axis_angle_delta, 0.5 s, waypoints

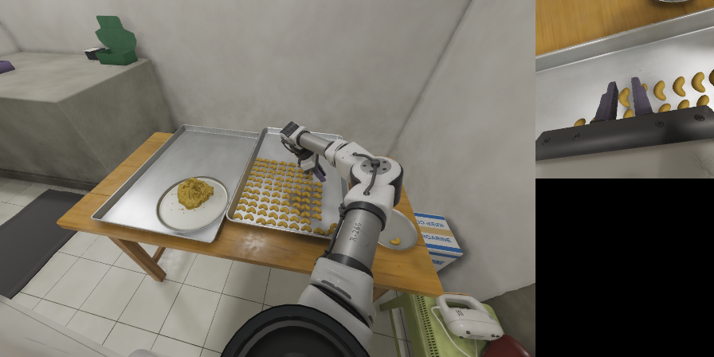R 865 -6 63, 4 -62 -78, -100 -9 1, 22. Base. Camera 248 25 617, 68 22 -70, 30 -95 0

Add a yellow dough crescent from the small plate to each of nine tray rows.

position: -12.3 -15.4 2.1; rotation: 0.59 -0.07 -0.80 3.1
base: 0.0 0.0 0.0
